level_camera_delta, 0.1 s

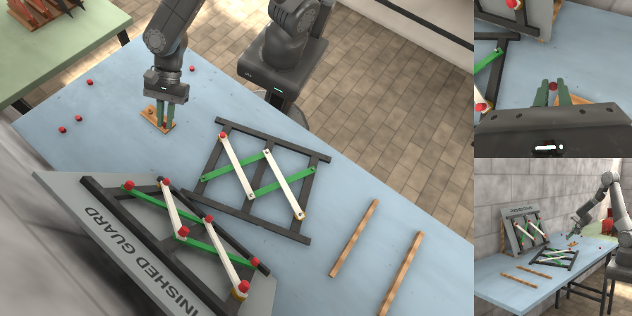R -173 642 387, -15 78 -61, -97 0 23, 16. Camera 1564, 5 91 40, 100 -5 0

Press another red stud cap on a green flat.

R539500459500490500484
